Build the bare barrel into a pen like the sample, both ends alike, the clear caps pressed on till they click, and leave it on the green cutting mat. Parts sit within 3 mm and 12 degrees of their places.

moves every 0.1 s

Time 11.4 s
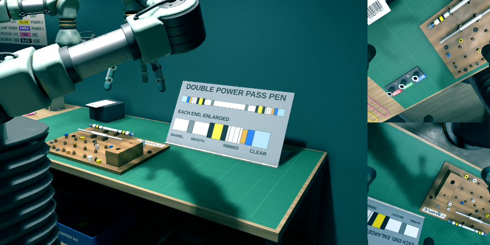C517 R468546485500600500419500559142t500418647i571541647m429541647e496506424 L393551581500600500581500441142t500582647i571459647m429459647e327501554

R499499499 L499499499
B498505502
B495516506
B490532512
B485545518
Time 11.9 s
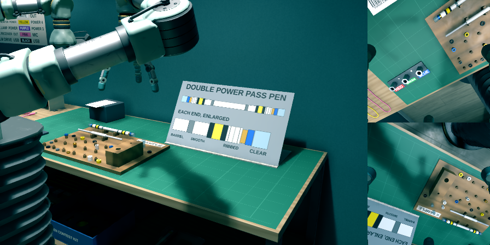C517 R461547490499600500418499557142t500418647i571541647m429541647e490506428 L383551583499600500582501443142t500582647i571459647m429459647e319501556

B481553521
B481554522
B483550519
B487539515
B492523509
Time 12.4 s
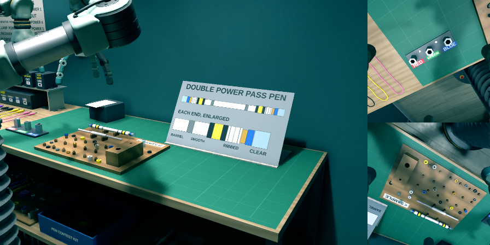C517 R428546504501600499414501551142t500418647i571541647m429541647e465506444 L345551592501600500586499449142t500582647i571459647m429459647e286501560

hold
hold
hold
hold
hold
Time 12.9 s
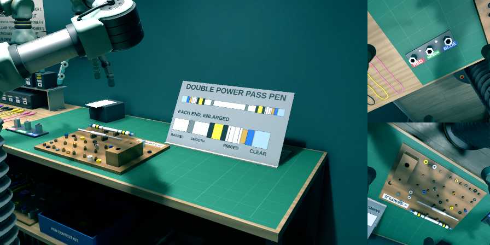C517 R430547504499600500414500551142t500418647i571541647m429541647e463506445 L346551592500600500586500449142t500582647i571459647m429459647e283501560

hold
hold
hold
hold
hold
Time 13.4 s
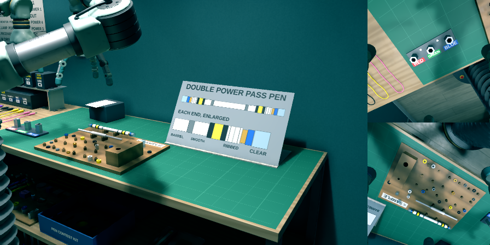C517 R429546504500600500414500551142t500418647i571541647m429541647e463506445 L345551592500600500586500449142t500582647i571459647m429459647e283501560

hold
hold
hold
hold
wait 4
R502496503500495500500t500507500i494496500m506496500 L503500496501505500500t500492500i493504500m507504500
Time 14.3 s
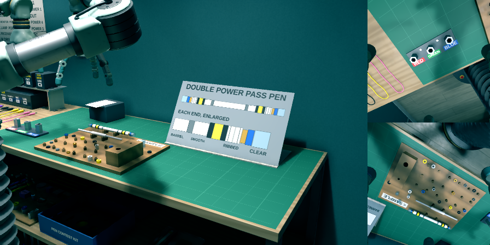C517 R429546504500600500414500551142t500418647i571541647m429541647e463506445 L345551592500600500586500449142t500582647i571459647m429459647e283501560

R506494506500491500500t500512500i490494500m510494500 L508502493503510500500t500488500i489506500m511506500
R508493509500487500500t500511500i490494500m510494500 L515504488504515501500t500489500i490506500m510506500
R508494508501486500500t500509499i491495499m509495499 L520506486504517501500t500491500i491505500m509505500
R505495505501490500500t500506500i491495500m509495500 L524508483504518501500t500494500i490506500m510506500
Rt500505500i490495500m510495500 L528509481504518501500t500495500i490506500m510506500
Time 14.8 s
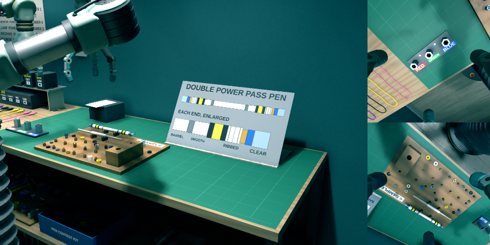C517 R432545507500600500407500538115t500433647i557533647m443533647e462504446 L351553588499600504575503434116t500567647i557467647m443467647e286502560

R500498500t500506500i490494500m510494500 L530510478505518501500t500495500i491505500m509506500
Rt500507500i490494500m510494500 L533511477505519501500t500493500i490506500m510506500
Rt500508500i490494500m510494500 L533512476505519501500t500492500i490506500m510506500
Rt500508500i490494499m510494499 L534512476504519501500t500492500i490506500m510505500
Rt500508500i490494496m510494496 L534511477504518501500t500492500i490506500m510506500
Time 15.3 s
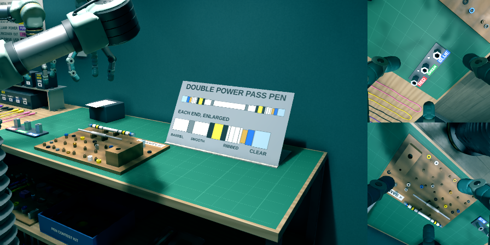C517 R432544507500600500407500536086t500443647i542524647m458524647e462504446 L365558580499599511554510417086t500557647i542476647m458476647e296502560

Rt500508500i490494491m510494491 L534511477504518501500t500492500i490506500m510506500
Rt500509500i488493487m512493487 L534512477504518501500t500491500i489506500m511506500
Rt500511497i490494490m510494490 L534512476504519500500t500490500i489506500m511506500
Rt500512492i490495494m510495494 L534512476505519500500t500488500i489506500m511506500
Rt500512489i491495498m509495498 L533511476505519500500t500488500i489506500m511506500
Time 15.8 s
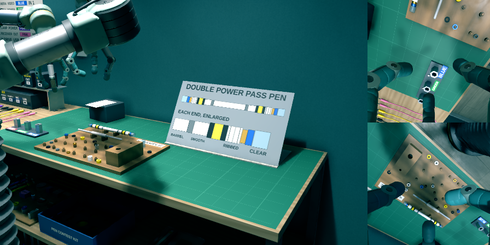C517 R432544507500600500407500536051t500459644i526515633m474515633e462504446 L380564571502599517530516406054t500543647i527484647m473484647e308504558

Rt500512489i495497499m505497499 L533512477505518501500t500487500i495503500m505503500
Rt500510493i495497500m505497500 L533512477504518501500t500487499i495503499m505503499
Rt500508497i496497500m504497500 L533512477504518501500t500487500
Rt500506499i496498500m504498500 L533511477504519501500t500494498i489506496m511506496
Rt500505500 L533512478505519501500t500498500i499501500m501501500
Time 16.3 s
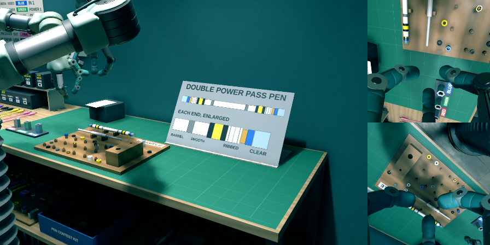C517 R432544507500600500407500536028t500474633i518510633m482510633e462504446 L394569562505597522505522403028t500524647i518489646m482489646e321505555

Rt500505500 L533513478505519501500t500495498i495503498m505503498
Rt500503499i499499499m501499499 L532515479505518500500t500488496i490506495m510506495e531515489
Rt500505498i495497497m505497497 L532518481504518500500t500499500i501500500m499500500
Rt500501499i499499499m501499499 L530522484504518500500t500503502i506497503m494497503
Rt500503499i496498498m504498498 L528526488504519501500i509495504m491495504
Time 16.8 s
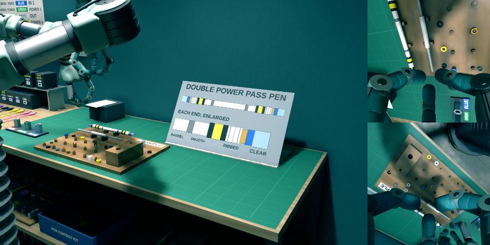C517 R432544507500600500407499536018t500480632i514508631m486508631e462504446 L408576554510596527479528406019t500520645i514492644m486492644e333510550

Rt500501501i502501502m498501502 L525530492505519501500
L521532496505519501500
Ri503502502m497502502 L516532500504518500500
L512530503504515500500
L508525505502510500500
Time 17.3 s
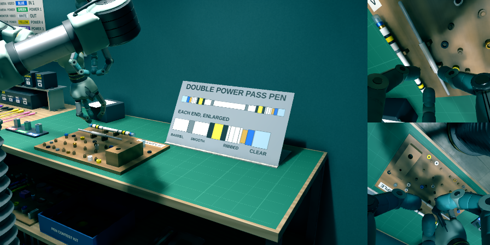C517 R432544507500600500407499536021t500481633i516509633m484509633e461504446 L418589552516594529455533417028t500522647i519489647m481489647e340519548

L505521504
L503516504500502500500
L502511502
L500506502
hold
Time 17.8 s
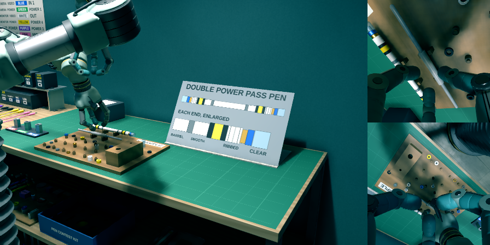C517 R432544507500600500407499536022t500481633i516510633m484510633e461504446 L420596554517594529451534420028t500522647i519489647m481489647e342524548

hold
hold
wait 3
R497497499 L497497499
hold
hold
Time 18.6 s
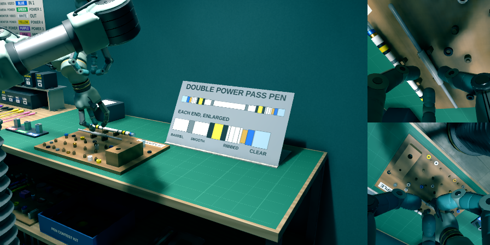C517 R432544507500600500407499536022t500481633i516510633m484510633e461504446 L419596554517594529451534420028t500522647i519489647m481489647e341524548

hold
hold
R498499500 L498506503
L498513507
L499519509
L501518508
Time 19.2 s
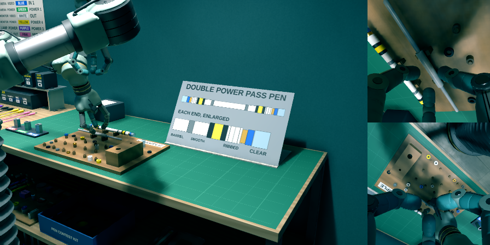C517 R432544507500600500407499536022t500481633i516510633m484510633e461504446 L419600556517594529451534419028t500522647i519489647m481489647e341526548

L501515505
L501511503
L500507501
L500504500
L499501500
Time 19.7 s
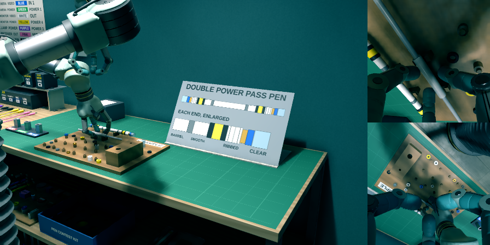C517 R432544507500600500407499536022t500481633i516510633m484510633e461504446 L420605558517594529451534420028t500522647i519489647m481489647e342530548

hold
hold
Lt500495500i496502500m504502500
hold
Lt500495500i496502500m504502500
Lt500495500i495502500m505502500
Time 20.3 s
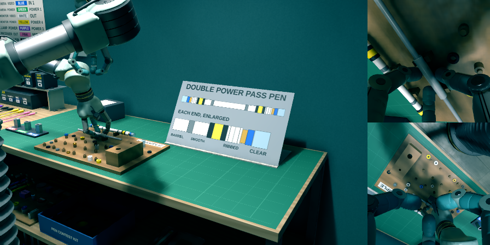C517 R432544507500600500407499536022t500481633i516510633m484510633e461504446 L420605558517594529451534420021t500518647i516491647m484491647e342530548

Lt500495500i496503500m505502500
Lt500500499i495503500m505503500
Lt500498499i499501499m501502499
Lt500491496i491506495m508506495
Lt500483492i485510490m515510490
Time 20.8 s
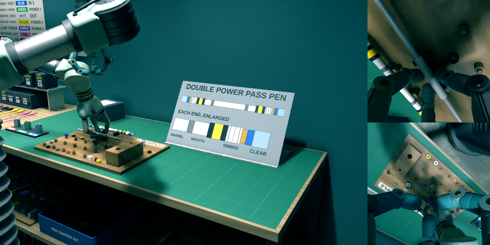C517 R432544507500600500407499536022t500481633i516510633m484510633e461504446 L420605558517594529451534420014t500516647i512492646m488492646e342530548

Lt500479489i479514485m521513485
Li483513487
hold
Lm514512489
hold
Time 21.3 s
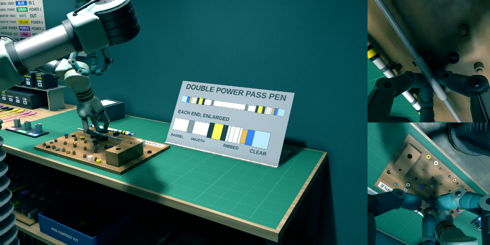C517 R432544507500600500407499536022t500481633i516510633m484510633e461504446 L420605558517594529451534420006t500515647i506494643m495494643e342530548

hold
hold
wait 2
L499496500
L499492500
L498486500
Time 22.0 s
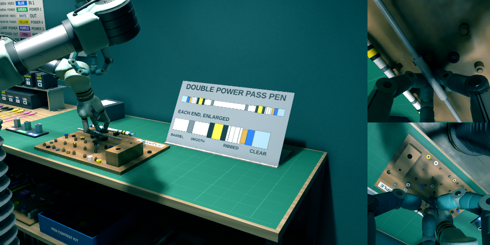C517 R432544507500600500407499536022t500481633i516510633m484510633e461504446 L420605558517594529451534420006t500515647i506494643m495494643e342530548

L498481499500499499500
L496475499498499494500
L494470500495498488500
L488466501493498483500e460497526
L482465501491498480500e450502530
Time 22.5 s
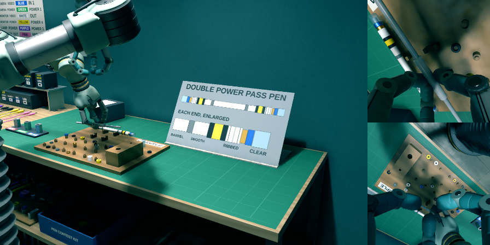C517 R432544507499600500407499536022t500481633i516510633m484510633e461504446 L419595558526593526456535417006t500515647i506494643m495494643e335525552

L475468500490498479500e442509531
L470473500490498479500
L464480500490497479500
R498500500 L461485500490497479500
R492505504 L458491500490497478500
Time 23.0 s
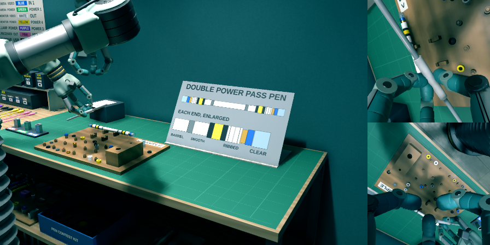C517 R432544507500600500407499536022t500481633i516510633m484510633e461504446 L408585558552584515470535411006t500515647i505494643m495494643e309530564

R484513510 L457495500490498478500
R472524519 L457498501490498478500
R463533526 L457499501490498479500
R457539530 L457499501490498479500
R455541531 L457499500490498479500
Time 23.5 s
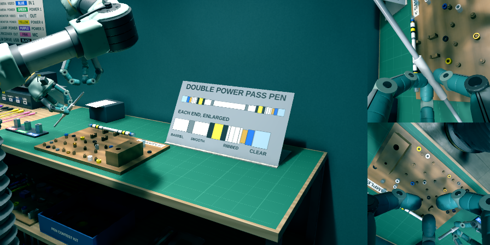C517 R421554515500600500407500536022t500481633i516510633m484510633e459510458 L391583558575566507483529406006t500515647i505494643m495494643e278545566

R455542531 L458499499490497478500
R455542531 L458499498490497478500
R456542531 L459499498490497478500
R456542531 L459499499490498478500
R456542531500501500500 L459500499490498478500
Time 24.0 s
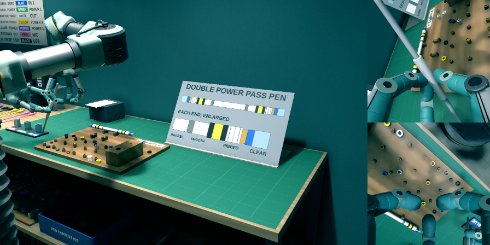C517 R403572528500600500407500536022t500481633i516510633m484510633e450521477 L375582558592540503495519402006t500515647i505494643m495494643e250558556

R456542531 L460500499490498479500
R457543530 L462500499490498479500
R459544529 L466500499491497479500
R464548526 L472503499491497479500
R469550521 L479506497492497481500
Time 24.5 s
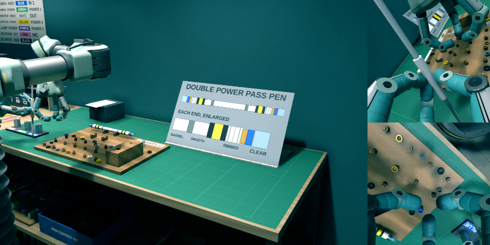C517 R385591541500600499407500537022t500481633i516510633m484510633e435534492 L359582558599512503502505400006t500515647i505494643m495494643e234557547

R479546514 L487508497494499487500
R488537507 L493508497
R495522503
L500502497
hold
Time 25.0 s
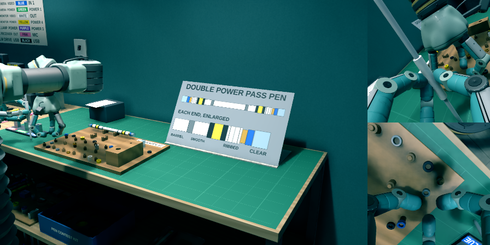C517 R379605545500600499407500537022t500481633i516510633m484510633e430543496 L356585558600500503503500400006t500515647i505494643m495494643e232559545

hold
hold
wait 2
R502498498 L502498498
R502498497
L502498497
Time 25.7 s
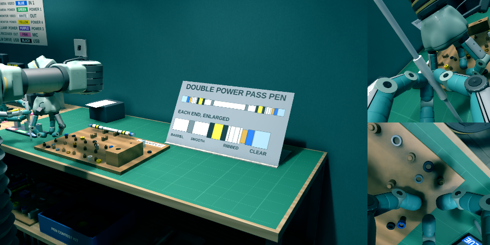C517 R379605545500600500407500537022t500481633i516510633m484510633e430543496 L356585558600500503503500400006t500515647i505494643m495494643e232559545

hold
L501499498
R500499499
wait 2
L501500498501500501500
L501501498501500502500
